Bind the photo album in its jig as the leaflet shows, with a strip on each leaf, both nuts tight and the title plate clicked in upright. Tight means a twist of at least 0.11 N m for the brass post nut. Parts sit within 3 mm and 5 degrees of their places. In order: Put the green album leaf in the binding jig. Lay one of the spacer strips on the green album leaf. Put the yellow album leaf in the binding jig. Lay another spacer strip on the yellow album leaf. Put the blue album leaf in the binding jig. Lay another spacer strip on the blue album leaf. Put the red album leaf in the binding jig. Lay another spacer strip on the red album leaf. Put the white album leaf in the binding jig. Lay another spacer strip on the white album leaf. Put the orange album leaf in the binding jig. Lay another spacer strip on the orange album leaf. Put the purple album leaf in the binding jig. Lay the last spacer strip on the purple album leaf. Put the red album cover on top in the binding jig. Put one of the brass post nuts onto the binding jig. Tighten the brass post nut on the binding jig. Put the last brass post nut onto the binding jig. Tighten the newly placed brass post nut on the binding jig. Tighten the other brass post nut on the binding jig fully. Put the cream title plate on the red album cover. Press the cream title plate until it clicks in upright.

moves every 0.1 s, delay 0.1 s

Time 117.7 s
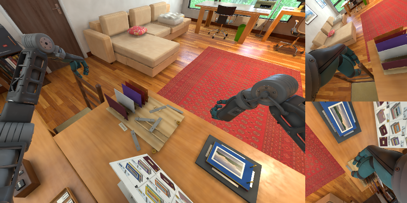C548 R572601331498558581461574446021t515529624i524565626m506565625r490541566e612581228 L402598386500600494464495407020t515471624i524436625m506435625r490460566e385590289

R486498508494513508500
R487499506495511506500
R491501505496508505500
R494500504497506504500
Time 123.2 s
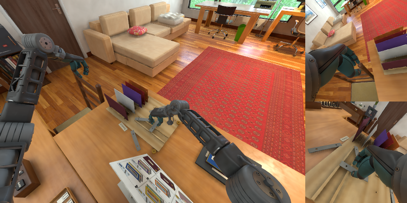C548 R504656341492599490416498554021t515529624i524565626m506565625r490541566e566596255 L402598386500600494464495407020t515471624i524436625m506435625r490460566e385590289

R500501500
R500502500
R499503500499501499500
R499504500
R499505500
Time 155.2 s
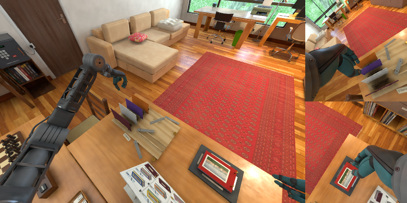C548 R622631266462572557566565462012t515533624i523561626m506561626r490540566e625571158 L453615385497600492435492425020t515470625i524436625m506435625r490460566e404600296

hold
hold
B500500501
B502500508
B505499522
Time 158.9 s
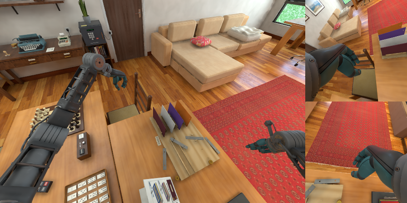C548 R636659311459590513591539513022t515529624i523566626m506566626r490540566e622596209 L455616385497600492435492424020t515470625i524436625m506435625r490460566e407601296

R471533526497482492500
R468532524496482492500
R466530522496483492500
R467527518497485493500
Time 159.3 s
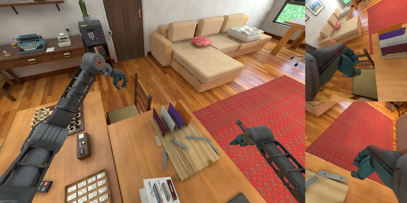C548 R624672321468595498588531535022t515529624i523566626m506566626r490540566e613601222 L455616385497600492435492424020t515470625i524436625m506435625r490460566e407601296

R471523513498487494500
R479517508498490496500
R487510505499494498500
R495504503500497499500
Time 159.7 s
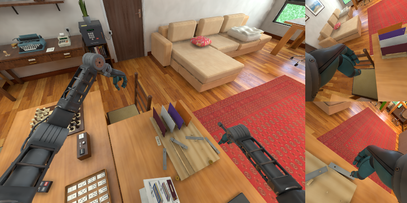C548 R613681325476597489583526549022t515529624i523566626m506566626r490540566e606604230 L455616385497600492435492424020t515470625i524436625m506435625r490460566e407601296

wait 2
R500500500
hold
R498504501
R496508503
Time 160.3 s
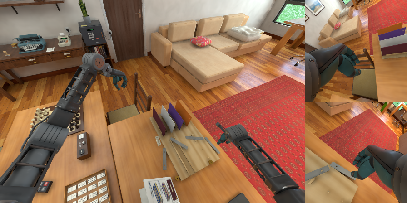C548 R613682326477597489583525550022t515529624i523566626m506566626r490540566e605605230 L455616385497600492435492424020t515470625i524436625m506435625r490460566e407601296

R492515507501501499500
R489520509502501499500
R489522507502500499500
R492519504
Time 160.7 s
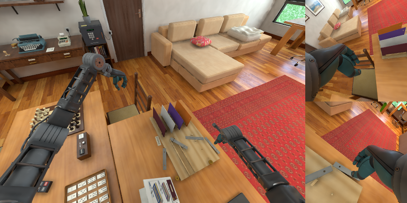C548 R610688328477597491583524550022t515529624i523566626m506566626r490540566e601607233 L455616385497600492435492424020t515470625i524436625m506435625r490460566e407601296

R496514502
R498508501
R499503500
R500501500
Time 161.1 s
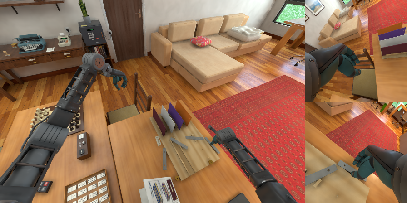C548 R607694330478597492583523550022t515529624i523566626m506566626r490540566e596609235 L455616385497600492435492424020t515470625i524436625m506435625r490460566e407601296

hold
R500500500
hold
hold
hold
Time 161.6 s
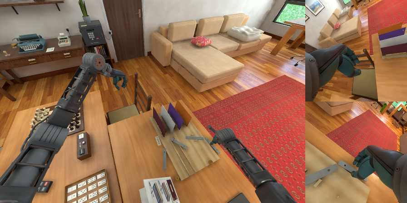C548 R607694330478597492583523550022t515529624i523566626m506566626r490540566e596609235 L455616385497600492435492424020t515470625i524436625m506435625r490460566e407601296

R500502500500501500500
R499503500499501501500
R498505500
R498505500
R499505499
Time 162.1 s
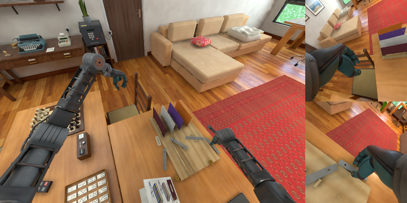C548 R607695330477597491584524549022t515529624i523566626m506566626r490540566e595609236 L455616385497600492435492424020t515470625i524436625m506435625r490460566e407601296

R499505499
R499505499
R499504500
hold
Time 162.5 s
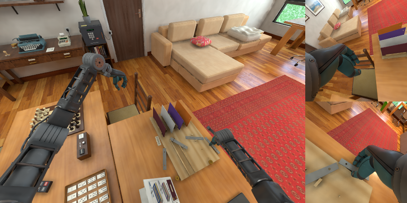C548 R607697329477597491584524549022t515529624i523566626m506566626r490540566e594610236 L455616385497600492435492424020t515470625i524436625m506435625r490460566e407601296

R500500500
hold
Ri501500500
Ri501500500
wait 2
Rt500501500i500499500m500499500
Rt500505499i499497499m500497499r500501499
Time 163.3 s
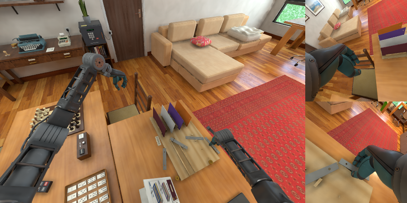C548 R607698329477597491584524549021t515529624i524565625m506565626r490540566e594610237 L455616385497600492435492424020t515470625i524436625m506435625r490460566e407601296

Rt501508498i499495499m500495498r501500497
Rt501508498
Rr500500497
Rt500502500r500500497
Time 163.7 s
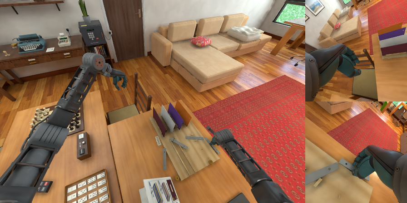C548 R607698329477597491584524549010t516536622i523561625m506562624r490540563e594610237 L455616385497600492435492424020t515470625i524436625m506435625r490460566e407601296

R499501499t500502500i500499500m500498500r500500497
Rr500500497
Rr500501497
hold
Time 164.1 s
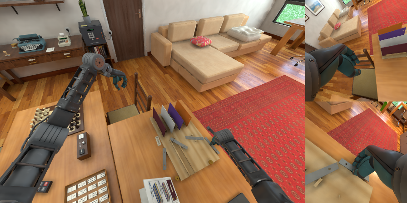C548 R607698329477597491584524549008t516537623i523560625m506561624r490540560e594610236 L455616385497600492435492424020t515470625i524436625m506435625r490460566e407601296

Rr500501498
Rr500501498
hold
Rr500501499
Rr500501499
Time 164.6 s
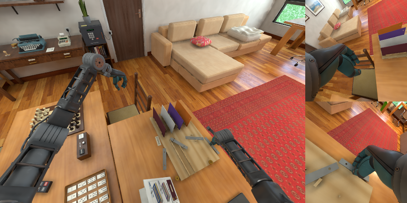C548 R607698329477597491584524549008t516537623i523560625m506561625r490542557e594610236 L455616385497600492435492424020t515470625i524436625m506435625r490460566e407601296

hold
hold
R500499500
R500495500
R500490499500501500500
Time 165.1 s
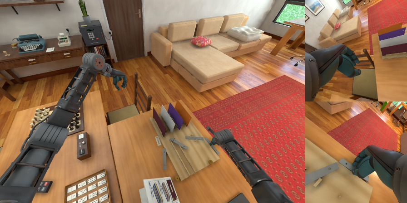C548 R607698329477597491584524549008t516537623i523560625m506561625r490543556e594610236 L455616385497600492435492424020t515470625i524436625m506435625r490460566e407601296

R501485494500503500500
R502483487500505500500
R504484476499508499500
R506487466498512498500 L501501500
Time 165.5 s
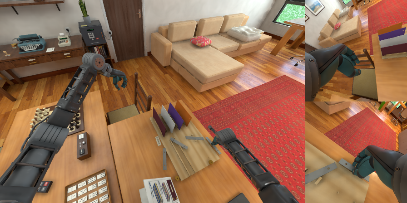C548 R607692327477597492585524546008t516537623i523559625m506561625r490543556e600609232 L455616385497600492435492424020t515470625i524436625m506435625r490460566e407601296

R507489457498516498500 L505503499500501500500
R507491452498518498500 L512506498500502500500
R507492449498519498500 L522511496500504500500
R507492449498519498500 L531515495500505500500
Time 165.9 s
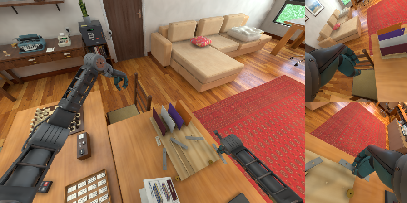C548 R610687310479598495594522526008t516537623i523559625m506561625r490543556e611607220 L457617385497600492434492425020t515470625i524436625m506435625r490460566e408601296

R507492449498519498500 L539520494500507500500
R508492449498519498500 L545522493500508500500
R508492449498519498500 L547524493500508500500
R508492450498520497500 L547523493500508500500
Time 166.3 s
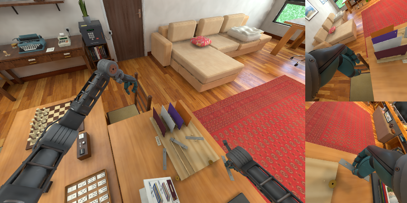C548 R612683289481598499598519500008t516537623i523559625m506561625r490543556e620605205 L473625382496600493427492432020t515470625i524436625m506435625r490460566e415605297

R507492450497520497500 L546523493500508500500
R506492449497519498500 L546523493500508500500
R507491449498519498500 L546523493500509500500
R508492449498519498500 L547523493501509500500
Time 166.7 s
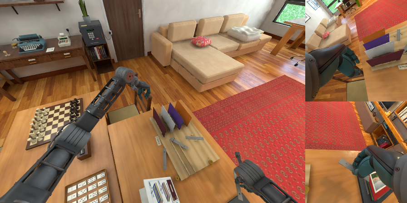C548 R616680268486599501595514472008t516537623i523559625m506561625r490543556e625601192 L492635379495600493420492441020t515470625i524436625m506435625r490460566e426607298

R508492450498519498500 L547522493501508500500
R507492450498519498500 L546523493500508500500
R507492450497519498500 L546523493500508500500
R507491450497519497500 L545522494500508500500
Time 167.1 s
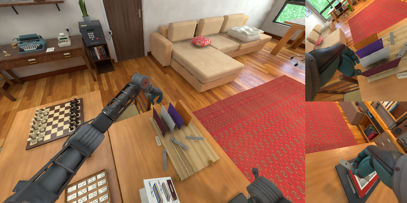C548 R619676246489599502584510447008t516537623i523559625m506561625r490543556e628594179 L512644376494600494413492451020t515470625i524436625m506435625r490460566e440607298

R507491450498519497500 L540519494500507500500
R507492450498519498500 L532515495501505499500
R507492450498519498500 L521511497501503499500
R507492451498518498500 L511507499500502500500
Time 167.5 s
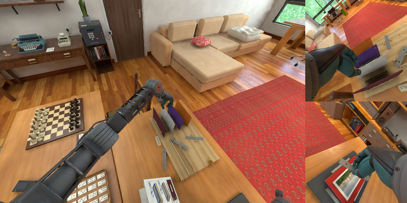C548 R622672225494600502567505426008t516537623i523559625m506561625r490543556e629585166 L529652373494600494409492460020t515470625i524436625m506435625r490460566e455603297

R506495455498517498500 L505502500
R506499462498515498500
R504504472499510499500
R502507483499506499500
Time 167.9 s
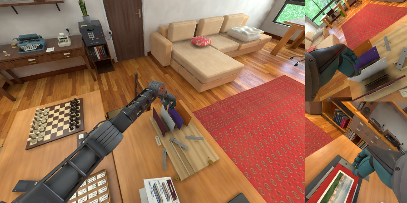C548 R625670207498600500546501411008t516537623i523559625m506561625r490543556e628574156 L532654373494600494408492462020t515470625i524436625m506435625r490460566e459601297

R501508492499503500500
R500506498
R500503500
hold
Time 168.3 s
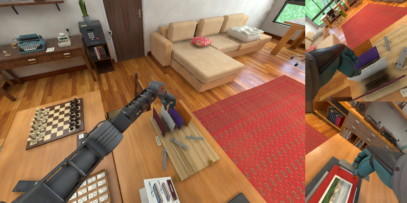C548 R625673202498600500541500409008t516537623i523559625m506561625r490543556e627572155 L532654373494600494408492462020t515470625i524436625m506435625r490460566e459601297

hold
R501502501501499499500
R502505502501498498500
R502509502501497498500
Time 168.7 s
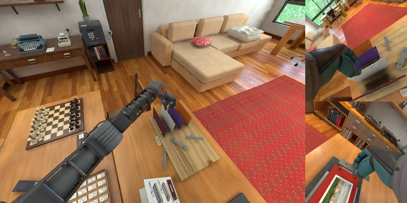C548 R626674202499600500542501409008t516537623i523559625m506561625r490543556e627573155 L532654373494600494408492462020t515470625i524436625m506435625r490460566e459601297

R501512502501497498500
R501510502501498498500
R500506501
R500503500
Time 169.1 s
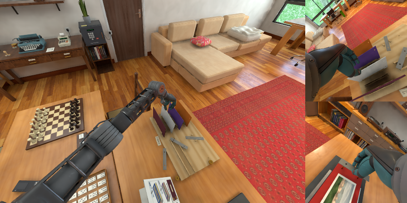C548 R626678203502600501545500411008t516537623i523559625m506561625r490543556e628575157 L532654373494600494408492462020t515470625i524436625m506435625r490460566e459601297

hold
R500501500
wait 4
R500501499
R500502499
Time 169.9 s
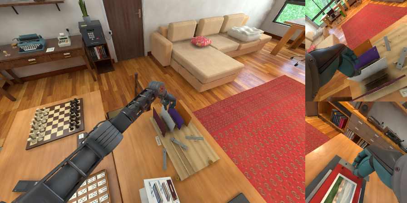C548 R626679203502600502545500411008t516537623i523559625m506561625r490543556e628576157 L532654373494600494408492462020t515470625i524436625m506435625r490460566e459601297

R500504499
R500505500
R500505500
R500504500
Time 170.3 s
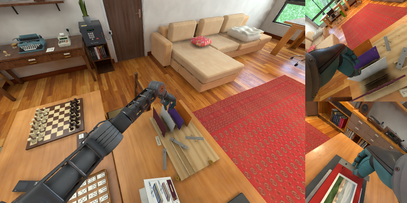C548 R626680203502600502545501411008t516537623i523559625m506561625r490543556e628577157 L532654373494600494408492462020t515470625i524436625m506435625r490460566e459601297

R500504500
R500503500
hold
hold
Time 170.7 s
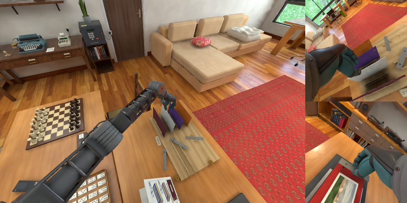C548 R626682203502600502545500411008t516537623i523559625m506561625r490543556e628578158 L532654373494600494408492462020t515470625i524436625m506435625r490460566e459601297

hold
R500502500
R500505500
R500509500
R500511500
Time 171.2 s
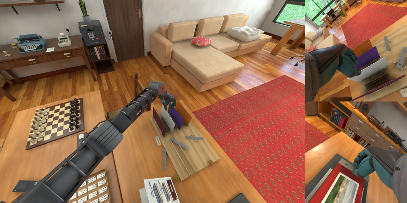C548 R626683203502600501545500411008t516537623i523559625m506561625r490543556e628578158 L532654373494600494408492462020t515470625i524436625m506435625r490460566e459601297

R500511500
R500509500500499499500
R500506500
R500504500500500500500
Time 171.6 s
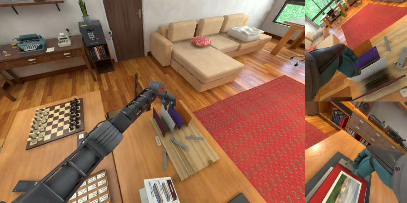C548 R626687203503600502546500411008t516537623i523559625m506561625r490543556e628581160 L532654373494600494408492462020t515470625i524436625m506435625r490460566e459601297

Rt499498500i500502500m500501500r500499502
Rt499493501i500506500m500504500r500498506
Rt499489502i500508501m500507501r500499507
Rr500500507
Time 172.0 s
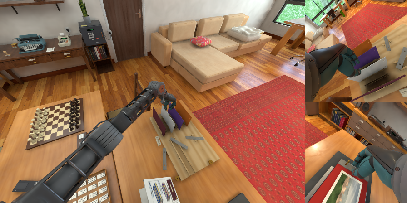C548 R626688203502600502545500411015t515533623i523563625m506563625r490541559e628582160 L532654373494600494408492462020t515470625i524436625m506435625r490460566e459601297

Rr500499505
Rt500498500
hold
hold
hold
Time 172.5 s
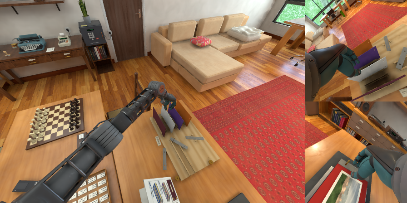C548 R626688203502600502545500411027t515526624i523568625m506568625r490540566e628582160 L532654373494600494408492462020t515470625i524436625m506435625r490460566e459601297

hold
R500498500
R500495500
R500488500
R500481500
R501473500
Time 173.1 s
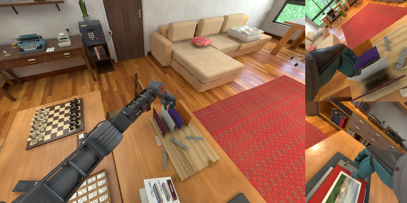C548 R626686203502600501545500411027t515526624i523568625m506568625r490540566e628580159 L532654373494600494408492462020t515470625i524436625m506435625r490460566e459601297

R500470500
R500475500
R500484500
R500492500
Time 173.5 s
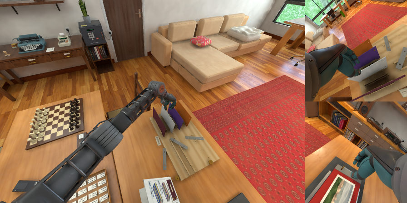C548 R626675203502600502545500411027t515526624i523568625m506568625r490540566e627573156 L532654373494600494408492462020t515470625i524436625m506435625r490460566e459601297

hold
hold
hold
B500500496
B500500483
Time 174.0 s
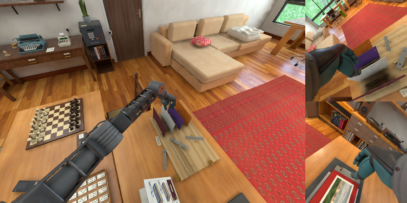C548 R626673203502600501545500411027t515526624i523568625m506568625r490540566e627572155 L532654373494600494408492462020t515470625i524436625m506435625r490460566e459601297

B500500465
B500500448
B500500438
B500500433
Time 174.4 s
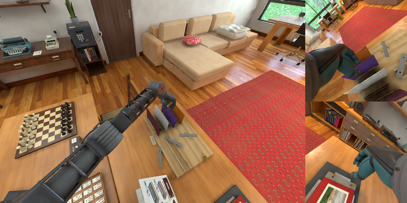C548 R623670201502600501543500410027t515526624i523568625m506568625r490540566e622570153 L533652373494600495407492464020t515470625i524436625m506435625r490460566e458599299

B500500435
B500500442
B500500456
B499500473
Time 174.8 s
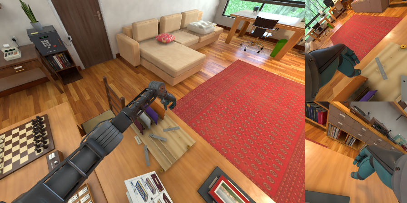C548 R625675199502600502543500410027t515526624i523568625m506568625r490540566e625575152 L535657372493600494407492464020t515470625i524436625m506435625r490460566e460604298

hold
hold
hold
hold
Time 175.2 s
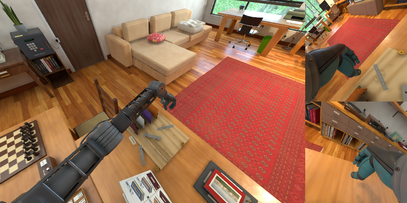C548 R624674204502600502546500411027t515526624i523568625m506568625r490540566e625573156 L529655374493600494408492462020t515470625i524436625m506435625r490460566e456602298

hold
hold
hold
L494500501500499500500
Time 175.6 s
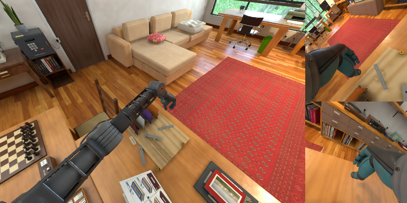C548 R624674204502600501545500411027t515526624i523568625m506568625r490540566e625573156 L529655374494600494408492462020t515470625i524436625m506435625r490460566e456603298

L487500501500498500500
L474500501500496500500
L464500502500494500500
L453501503500493500500
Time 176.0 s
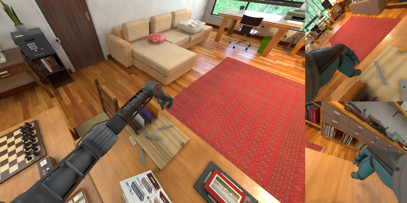C548 R624674204502600502545500411027t515526624i523568625m506568625r490540566e625573156 L522655375494600494410492458020t515470625i524436625m506435625r490460566e450606298

L447500504500492500500
L443500504500492500500
L443500504500492500500
L444500504499491500500
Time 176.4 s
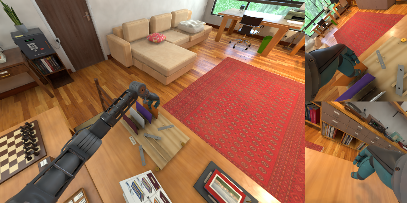C548 R624674204502600502545500411027t515526624i523568625m506568625r490540566e625573156 L500655377495600494415492447020t515470625i524436625m506435625r490460566e432615296

L446500504499491500500
L450499504500492500500
L457500503500494500500
L470500502500496500500
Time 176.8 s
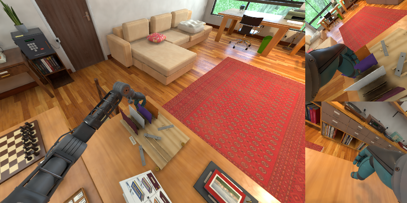C548 R624674204502600502545500411027t515526624i523568625m506568625r490540566e625573156 L478655378496600493422492437020t515470625i524436625m506435625r490460566e416618292

L482500501500497500500
L492499501
hold
hold
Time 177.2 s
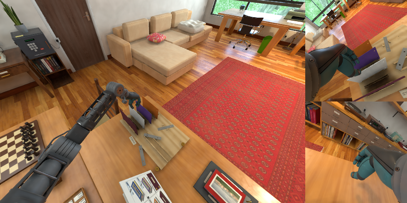C548 R624674204502600501545500411027t515526624i523568625m506568625r490540566e625573156 L471655379496600493425493435020t515470625i524436625m506435625r490460566e411618290

hold
L500504499
L499508499
L499515499501499499500
L498520499
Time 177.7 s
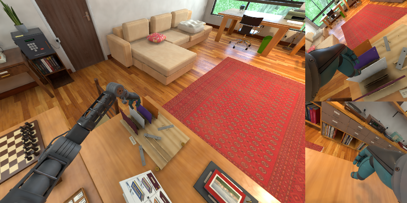C548 R624674204502600501545500411027t515526624i523568625m506568625r490540566e625573156 L470657379496600493425492435020t515470625i524436625m506435625r490460566e411619289

L498522498501499499500
L499521498
L499518499
L499515499t500494500i500504501m500504501
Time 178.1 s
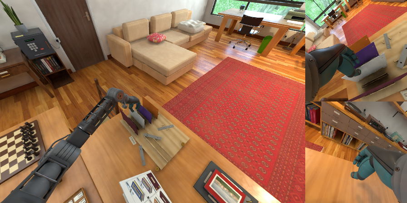C548 R624674204502600501545500411027t515526624i523568625m506568625r490540566e625573156 L470665378497600494426494433020t515470625i524436625m506435625r490460566e410622287

L500510500
L501506500t500494500i500505500m500504500
Lt500494500i500507500m500506500
Lt500495500i500507500m500506500
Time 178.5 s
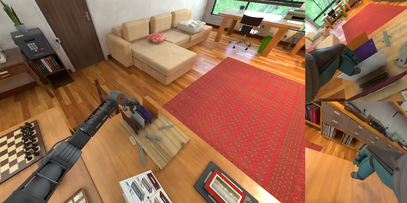C548 R624674204502600501545500411027t515526624i523568625m506568625r490540566e625573156 L470670378498600494426494433011t515465625i524439626m506439626r490460566e411623286

Lt500495500i500507500m500505500
Lt500495499i500506499m500506499
Li499504499m500502499
Lt501490496i498506497m500503498r500500498
